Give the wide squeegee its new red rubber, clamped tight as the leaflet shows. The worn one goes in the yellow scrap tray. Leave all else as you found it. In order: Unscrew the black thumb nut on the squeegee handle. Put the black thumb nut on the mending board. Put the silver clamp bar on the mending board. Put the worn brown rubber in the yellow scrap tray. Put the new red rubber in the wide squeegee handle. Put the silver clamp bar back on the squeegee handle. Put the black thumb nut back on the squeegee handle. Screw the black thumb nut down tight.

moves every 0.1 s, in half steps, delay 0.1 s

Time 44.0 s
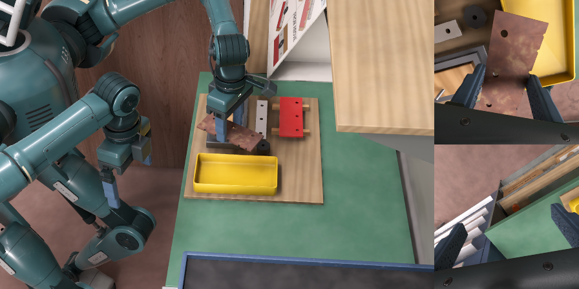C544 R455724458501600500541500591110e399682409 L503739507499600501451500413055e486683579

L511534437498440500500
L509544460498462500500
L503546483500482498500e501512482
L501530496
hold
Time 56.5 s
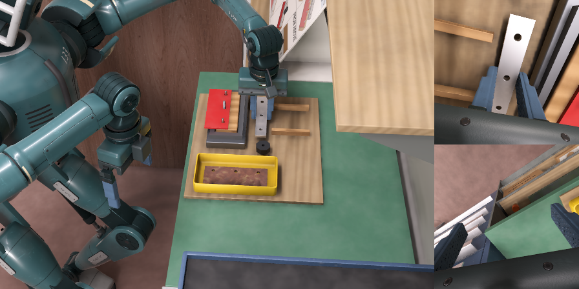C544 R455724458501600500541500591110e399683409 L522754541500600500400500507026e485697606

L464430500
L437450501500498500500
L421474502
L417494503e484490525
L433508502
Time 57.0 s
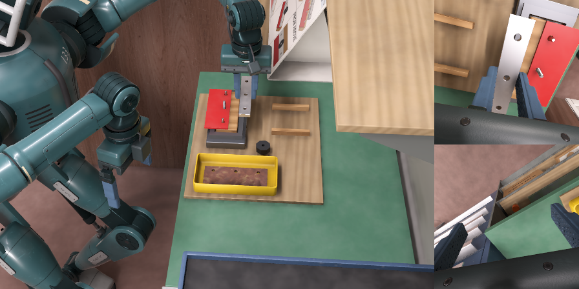C544 R455724458501600500541500591110e399683409 L510739541501600500400501506026e482692610

L456512502
L480510500
hold
L500500500
hold
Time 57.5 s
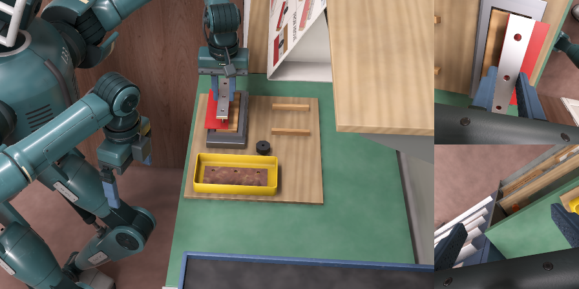C544 R455724458501600500541500591110e399683409 L500741541500600500400500506026e480691613

hold
L500502500
L500506500
L500516500
L500522500
L500524500
L500522500
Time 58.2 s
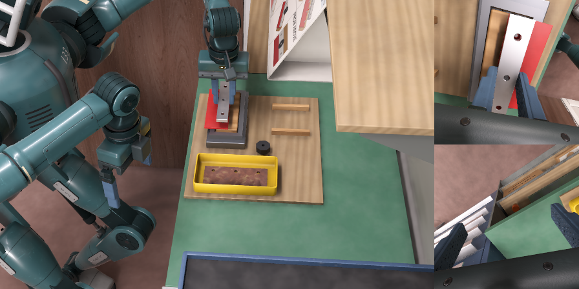C544 R455724458501600500541500591110e399683409 L500744541500600500400500506026e480693613

L500518500
L500512500
hold
hold
L500502500500500500510
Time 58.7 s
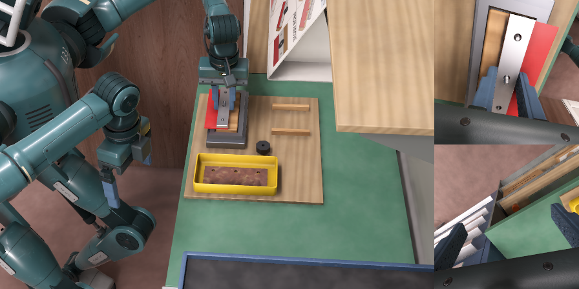C544 R455724458501600500541500591110e399683409 L500748541501600500400500507026e481694613

L500502500500500500508
hold
hold
L500494500
L500468500
L502444498500494500500
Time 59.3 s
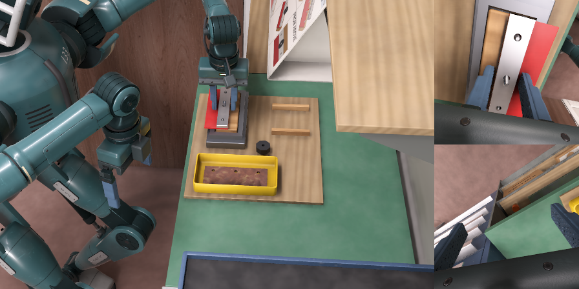C544 R455724458501600500541500591110e399683409 L500748541500600500400500506034e481694613

L513446483500472500500e500470480
L525466469500446502500e507470462
L532488462500432502500
L533500460500426500516
L533504460500424500500
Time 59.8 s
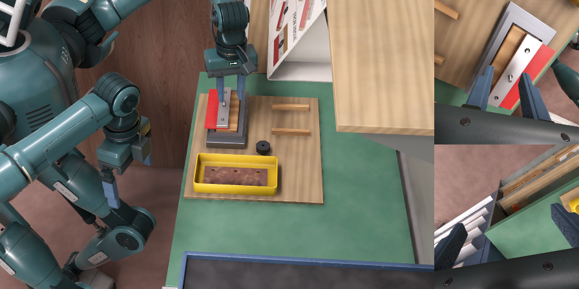C544 R455724458501600500541500591110e399683409 L505738535500600500404500472034e482688606

L533504460502424500500
L533504460502424498500
L533504460500426498500e506486452
L535504457500424498500e505486448
L533506460500426500500e505492448
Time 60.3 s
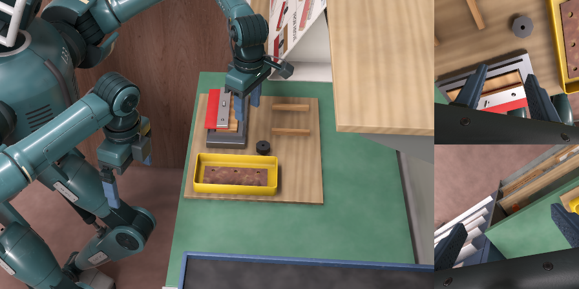C544 R455724458501600500541500591110e399683409 L514739524500600500446500416050e485685593

L531522460500428500500
L531536466500436498500
L519548478500458498500
L507550493500482500500
L502532498
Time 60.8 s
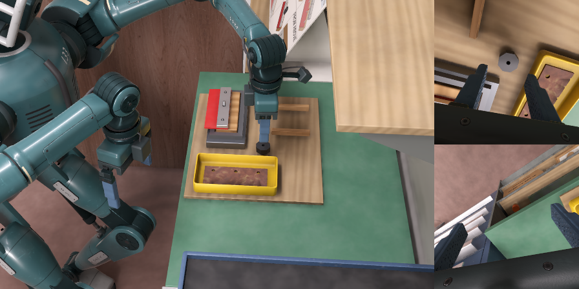C544 R455724458501600500541500591110e399683409 L522746515500600501503501400050e487686581

hold
hold
L500500500
L500502500500500500493
L500514500
L500526500
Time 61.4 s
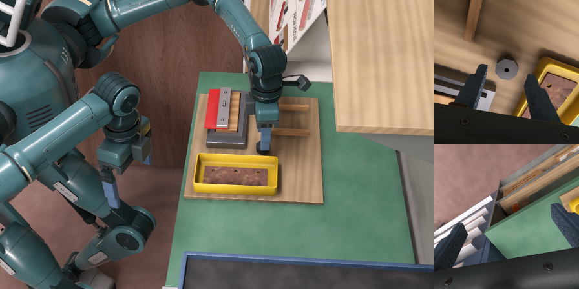C544 R455724458501600500541500591110e399683409 L522750515500600500505500400048e488688581

L500532500500502500500
L500532500
L500524500
L500514500
hold
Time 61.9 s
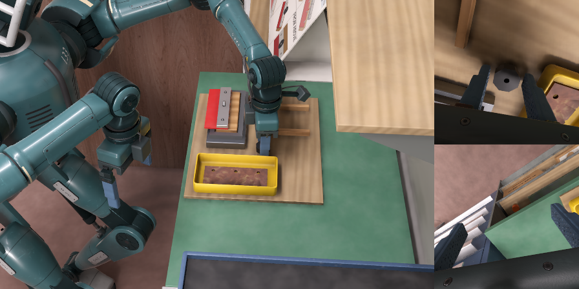C544 R455724458501600500541500591110e399683409 L522758515500600501504501400043e489691581

hold
L500500500500500500460
L500500500500500500460
L500500500500500500460
hold
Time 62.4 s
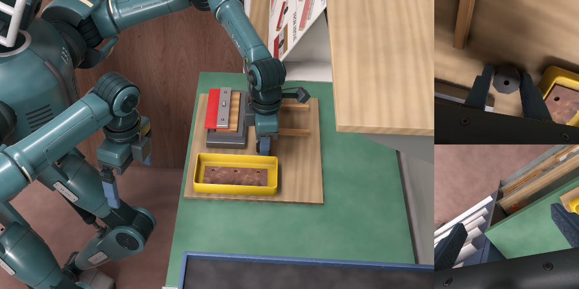C544 R455724458501600500541500591110e399683409 L522758515500600500504500400034e489692581

hold
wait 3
L500476500
L500450500500498500500
L496426503500494500500
L494418509500488500500
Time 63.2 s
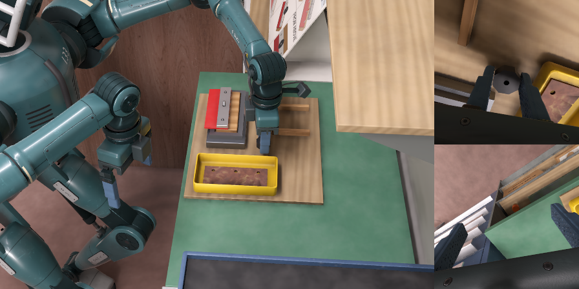C544 R455724458501600500541500591110e399683409 L522753515500600500505500400033e489690581

L482434524500468500500
L472460537500446500500e481466542
L465484543500436502500
L463494545500432502500
L463500545500432502500
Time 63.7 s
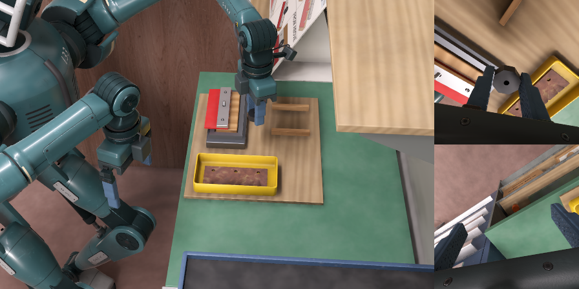C544 R455724458501600500541500591110e399683409 L516739522500600500540500408033e484681589

L463500545500432500500
L463500545502432500500
L465500545502432502500
L465500543500434502500e476488545
L467502540500438502500
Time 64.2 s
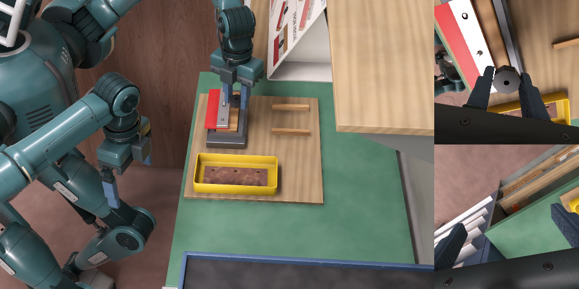C544 R455724458501600500541500591110e399683409 L506739534500600500587500451033e478678603

L475508531500452502500
L483514521500468502500
L492510510500484500500
hold
hold
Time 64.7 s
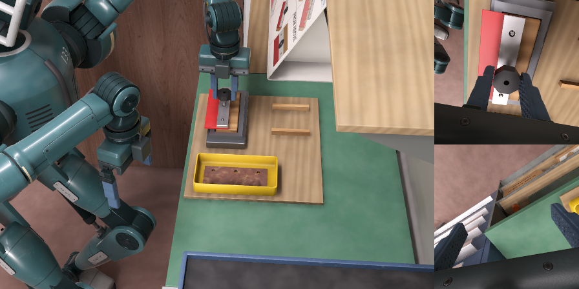C544 R455724458501600500541500591110e399683409 L500741541500600500599500487033e474678611

hold
L500502500500486500500
L500504500500472500500
L500512500500480500500
L500520500
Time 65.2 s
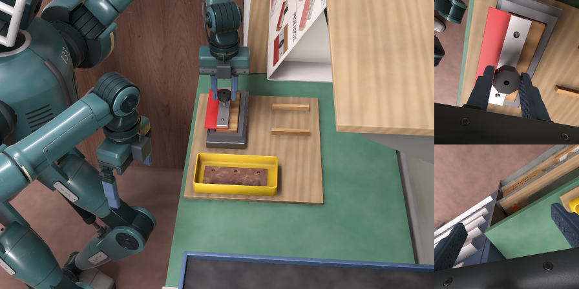C544 R455724458501600500541500591110e399683409 L500741541500600499600500500033e474677611

L500520500
L500512500
hold
hold
hold
L500502500500548500500
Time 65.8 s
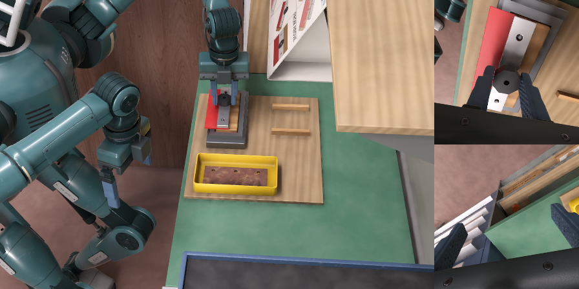C544 R455724458501600500541500591110e399683409 L500745541500600500600500501033e475678611

L500502500500598500500e507514503
L500502500500616500500
L500502500500618500500
L500502500500620500500e507516503
L500502500500618500500
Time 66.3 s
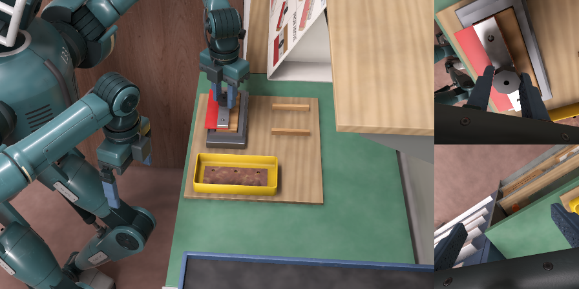C544 R455724458501600500541500591110e399683409 L500745541500600500570500429033e477682612

L500502500500616500500
L500502500498616500500e505514503
L498502502498618500500
L500502502498618500500
L500502502498618500500e505514503
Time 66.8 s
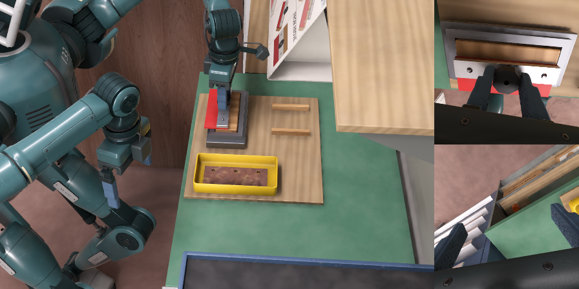C544 R455724457501600500541500591110e399683409 L500745541500600500468500405033e478686612

L500502502498616500500
L500504502500618500500
L500504502500618500500e504512501
L500502502498618500500
L500502502498618500500
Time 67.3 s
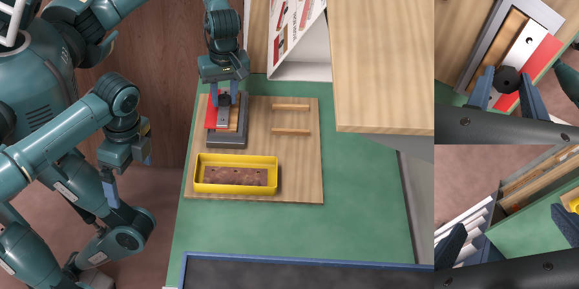C544 R455724457501600500541500591110e399683409 L500745541500600501401500487033e480690612

L500504502500618500500e502512502
L500502502500616500500
L502502502500616500500
L502502502500618500500e502508502
L502502502500618500500
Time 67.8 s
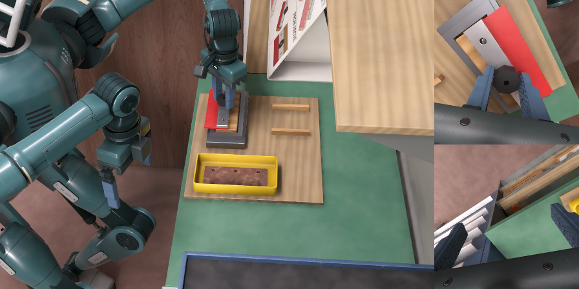C544 R455724458501600500541500591110e399683409 L500745541500600500444500583033e480693613

L502502502500616500500
L502502500498616500500e502508502
L502502500498618500500
L500502500498618500500
L500502500498610500500
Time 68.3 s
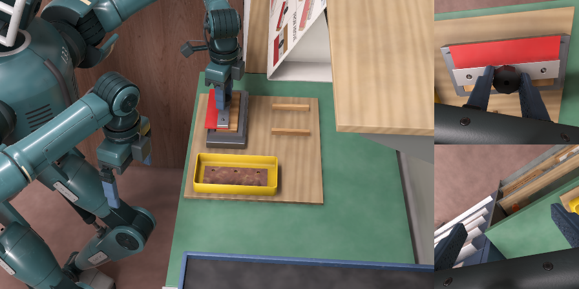C544 R455724458501600500541500591110e399682409 L500745541500600500549500587033e481695613

L500502500498570500500e500502500
L500502500500524500500
hold
hold
L500502500498494500510
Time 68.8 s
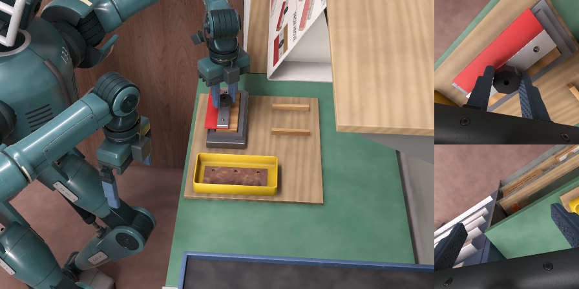C544 R455724458501600500541500591110e399683409 L500745541500600500586499551033e481696613

L500502500500482500500
L500502500500444502500
L500500498500406502500
L500498500500388500500e496488501
L500498500500386500500
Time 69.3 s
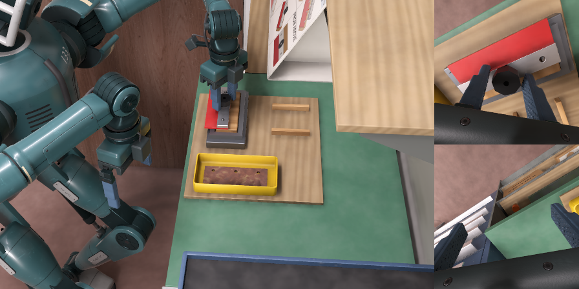C544 R455724458501600500541500591110e399683409 L500745541500600500560500580043e481696613

L500500500500388500500
L500502500500386500500e498492498
L500500500500384500500
L500498500500386500500e496486499
L500500500500386502500
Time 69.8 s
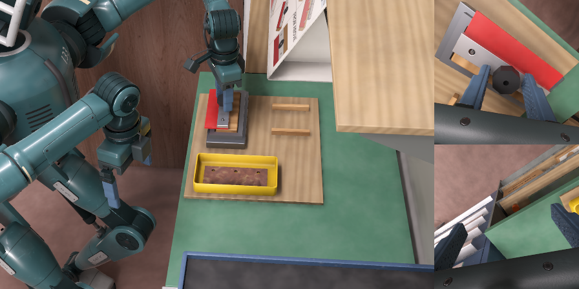C544 R455724458501600500541500591110e399683409 L500745541500600500458500591043e481694613

L500500500500386502500
L500500500502386500500e496488501
L500500500502386500500
L500500500500386500500
L500500500500386500500e494486501
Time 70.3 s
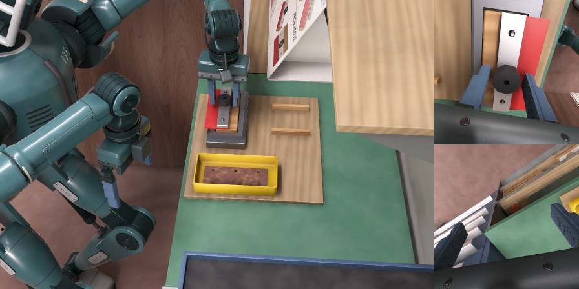C544 R455724458501600500541500591110e399683409 L500745541500600500400500506043e480691613

L500500500500386500500
L500500500500386500500
L500500500500386500500e495486497
L500500500502386500500
L500500500502386500500
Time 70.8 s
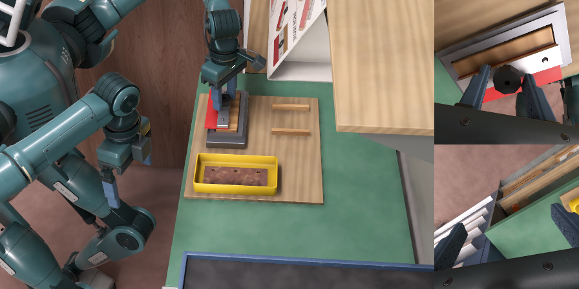C544 R455724458501600500541500591110e399683409 L500745541500600500447500415043e478687613

L500500500500386500500e493484497
L500500500500388500500
L500498500500394500460
L500500500500428500460
L500500500500474500462
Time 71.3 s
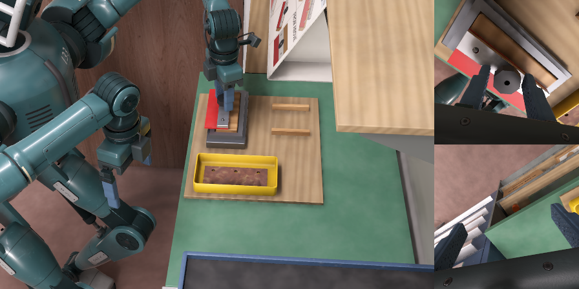C544 R455724458501600500541500591110e399683409 L500745541500600500547500412039e477684612

L500502500500538500500e502500498
L500502500500592500500
L500502500500616500500
L500502500500618500500
L500502500500618500500e505512503
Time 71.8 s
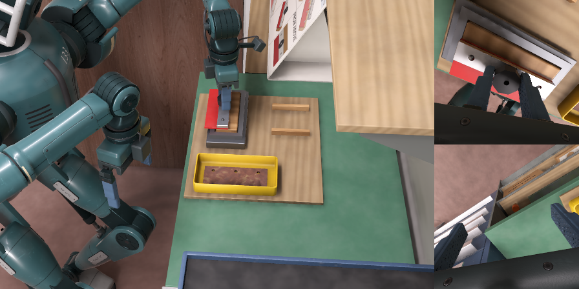C544 R455724458501600500541500591110e399683409 L500745541500600500506500400033e478685612

L500502500500618500500
L500502500500618500500
L500502502498618500500e503512504
L500502502498618500500
L500502502500620500500
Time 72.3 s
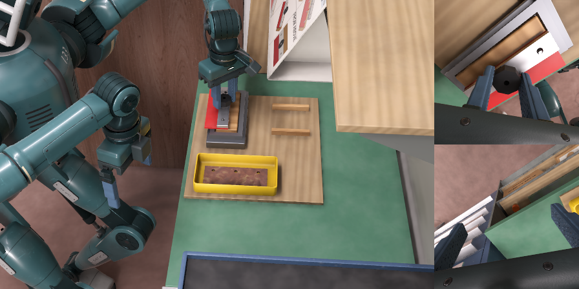C544 R455724458501600500541500591110e399683409 L500745541500600500413500451033e479689613

L500502500500620500500
L500502502500618500500e502510502
L500502502500618500500
L500502502500620500500
L500502500498618500500e502510502
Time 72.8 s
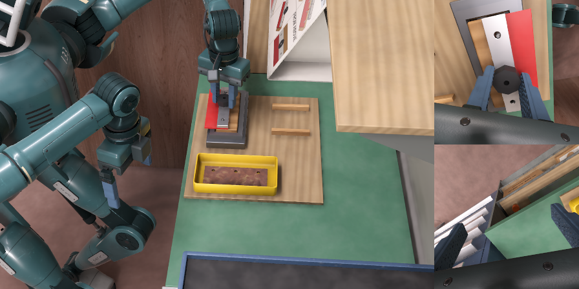C544 R455724457501600500541500591110e399683409 L500745541500600500418500557033e480692613

L500502500498618500500
L500502500498620500500
L500502500498620500500e502508500
L500502500498618500500
L500502500498618500500
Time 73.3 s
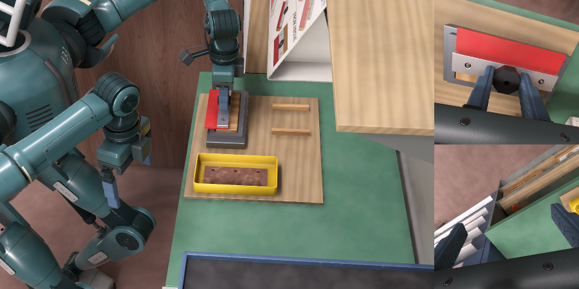C544 R455724458501600500541500591110e399683409 L500745541500600500516500599033e481695613

L500502500498620500500e502510502
L500502500498612500500
L500502500498570500500
hold
hold
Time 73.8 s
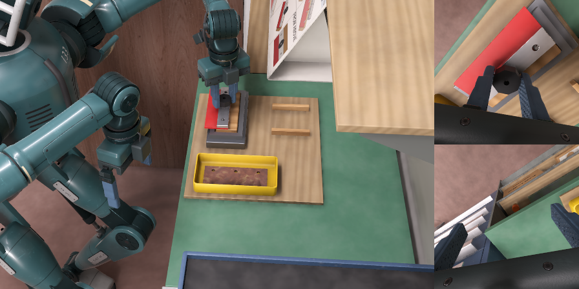C544 R455724458501600500541500591110e399682409 L500745541501600500590499543033e482697613

hold
L500502500500494502510
L500502500500482502500
L500500500500442500500
L500498498500404500500e496488501
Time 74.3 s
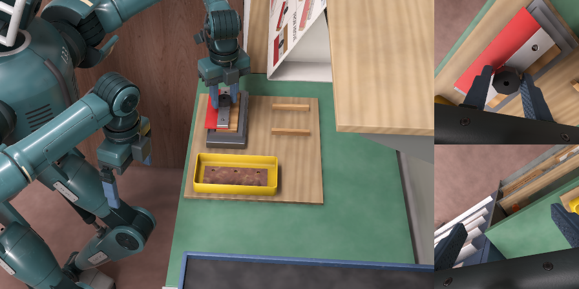C544 R455724458501600500541500591110e399682409 L500745541500600500588500547042e482697613

L500498498500388500500
L500498500500384500500
L500500500500384500500e496488501
L500500500500382500500
L500500500500382500500
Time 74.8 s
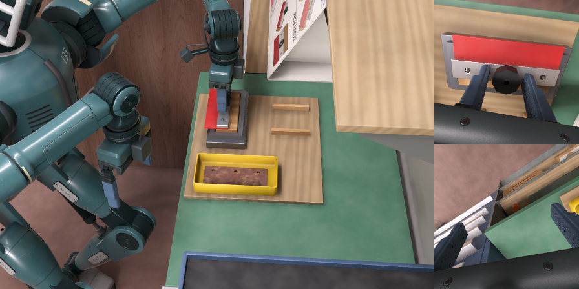C544 R455724458501600500541500591110e399683409 L500745541500600500508500600043e481695613

L500500500500386500500e496488501
L500500500500384500500
L500498500500384500500
L500500502500384500500e496488499
L500500500500384500500
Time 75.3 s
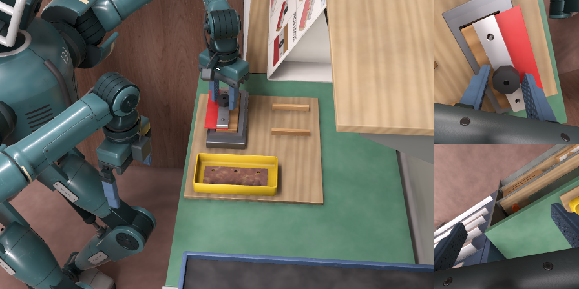C544 R455724458501600500541500591110e399683409 L500745541500600500415500552043e480692613

L500500500500384500500
L500500500500384502500e496486499
L500500500500384502500
L500500500502382500500
L500500500502384500500
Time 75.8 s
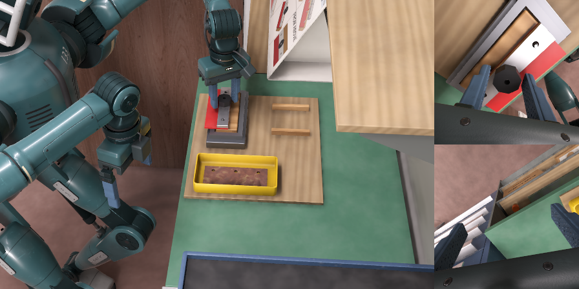C544 R455724458501600500541500591110e399683409 L500745541500600500415500448043e479689613

L500500500500384500500e494484499
L500500500500384500500
L500500500500384500500
L500500500500384500500e493484497
L500500500502390500460
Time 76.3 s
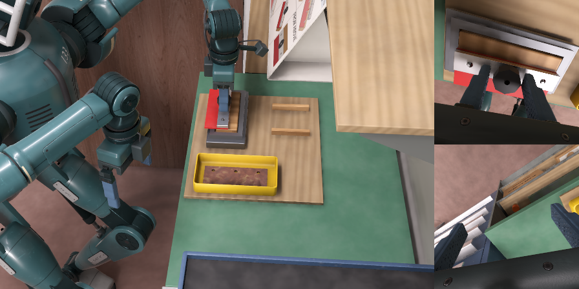C544 R455724458501600500541500591110e399683409 L500745541500600500507500400043e478685612

L500500500502426500460
L500500500500476500460
L500500500500538500467
L500500500500592500500e504510501
L500500500498616500500
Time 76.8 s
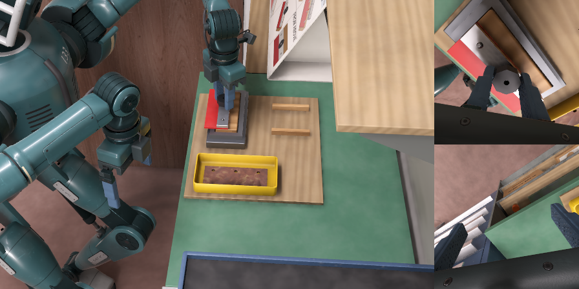C544 R455724458501600500541500591110e399683409 L500745541500600500548500412032e477684612

L500500500498618500500
L500500500500618500500e505514503
L500500500500620500500
L500500500498620500500
L500500502498618500500e503510504
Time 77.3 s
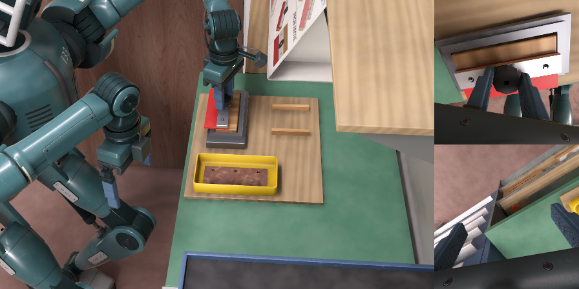C544 R455724458501600500541500591110e399683409 L500745541500600501442501418032e479688612

L500500500500620500500
L500500500500618500500
L500500500500620500500e502510502
L500500502498618500500
L500500500498618500500
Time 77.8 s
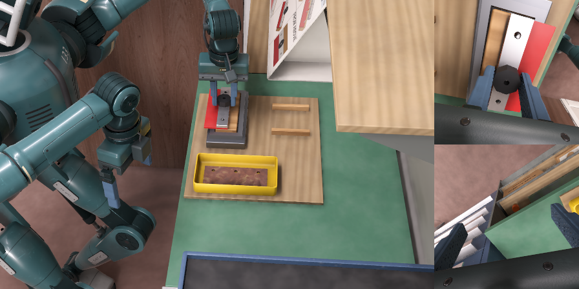C544 R455724458501600500541500591110e399683409 L500745541501600500401500517032e480691613

L500500500500618500500
L500500500500620500500e502508502
L502500500500620500500
L500500500500620500500
L500500500500618500500e502508502
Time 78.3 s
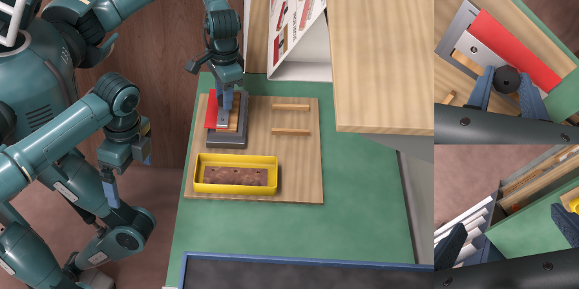C544 R455724458501600500541500591110e399683409 L500745541501600500472500596032e481694613

L500500500498618500500
L500500500500618500500
L500500500500618500500e502508500
L500500500500610500500
L500500500500570500500
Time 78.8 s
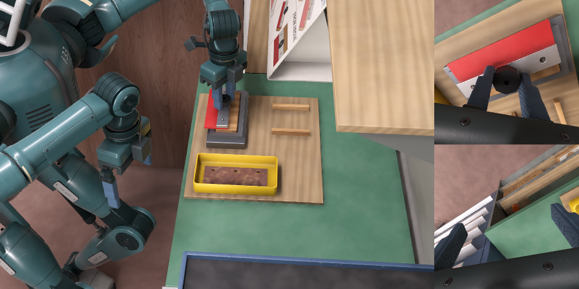C544 R455724458501600500541500591110e399683409 L500745541500600500574500567032e481697613

hold
hold
hold
L500500500500494500510
L500500500500482502500
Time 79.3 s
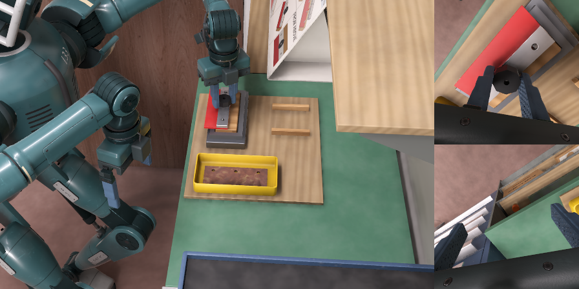C544 R455724458501600500541500591110e399683409 L500745541500600500591500541032e482698613

L500500500500444502500e498492500
L500500500500404500500
L500500500500386500500
L500500500500384500500e496488501
L500500500500384500500
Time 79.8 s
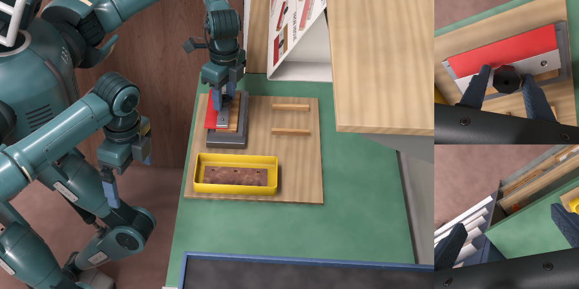C544 R455724458501600500541500591110e399683409 L500745541500600500549500587042e481696613

L500500500500384500500
L500500500500384502500e496488501
L500500500500384502500
L500500500502384500500
L500500500502384500500e498488498
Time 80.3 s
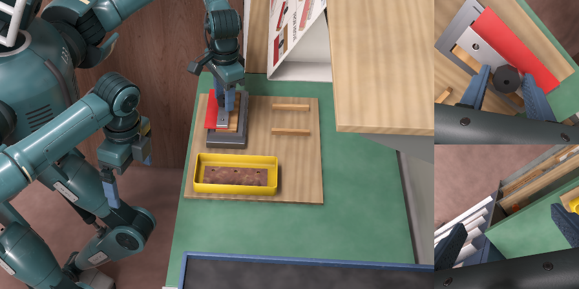C544 R455724458501600500541500591110e399683409 L500745541500600500445500583042e480693613

L500500500500384500500
L500500500500384500500
L500500502500384500500e494488501
L500500500500384500500
L500500500500384500500
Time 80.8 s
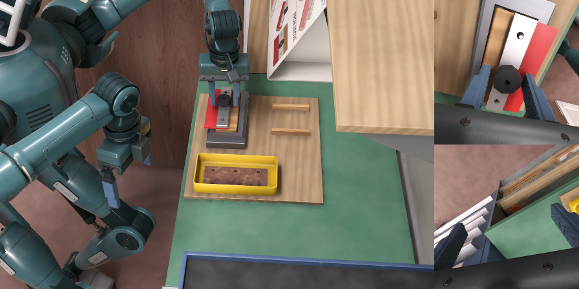C544 R455724458500600500541500591110e399683409 L500745541500600500401500489042e480690613

L500500500500384500500e495484497
L500500500500384500500
L500498500500384500500
L500500500500384502500e495484495
L500500500500384502500
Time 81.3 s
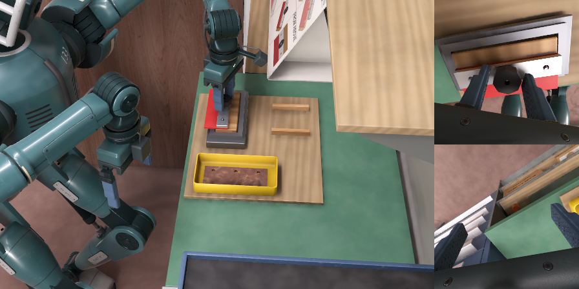C544 R455724458501600500541500591110e399683409 L500745541500600500464500407042e478687613

L500500500502382500500
L500500500502392500460
L500500500500428500460
L500500500500474500462
L500500500500538500500e500500500
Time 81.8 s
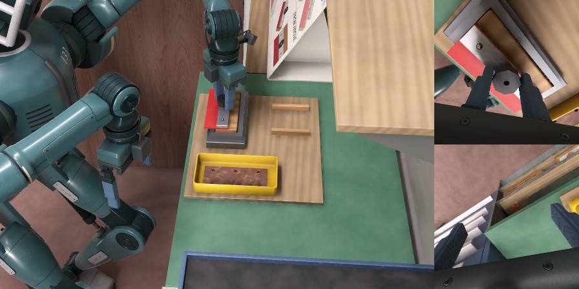C544 R455724458501600500541500591110e399683409 L500745541500600500556500417034e477684612

L500500500500592500500
L500500500500616500500
L500500500500620500500e505514503
L500500500498618500500
L500500500498620500500
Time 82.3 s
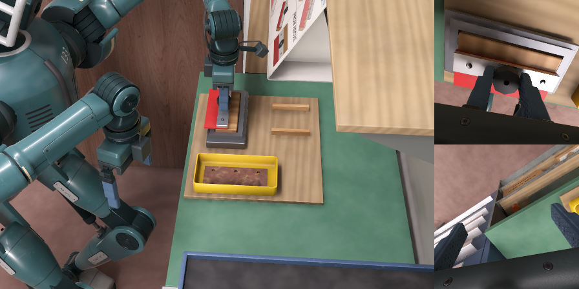C544 R455724458501600500541500591110e399683409 L500745541500600500483500401033e478686612

L500500502498618500500e503510504
L500500502500618500500
L500502500500618500500
L500502500500620500500
L500500502498620500500e502510502
